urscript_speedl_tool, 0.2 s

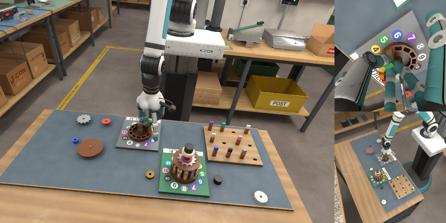R -24 545 640, 0 100 0, -100 0 1, 6, tips 0 -11 146, 89 -29 145, 7 9 146, -6 8 147, -90 -29 145. Base. Camera 639, 5 60 80, 100 -8 0

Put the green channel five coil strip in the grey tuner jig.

speedl(in_tool([0.000, 0.002, 0.021, 0.00, 0.00, 0.00]), a=5)
rq_move(255)
set_thumb([0.000, 0.000, 0.000])
set_index([0.000, 0.000, 0.000])
set_middle([0.000, 0.000, 0.000])
set_ring([0.000, 0.000, 0.000])
set_little([0.000, 0.000, 0.000])
set_base([0.000, 0.000, 0.00])
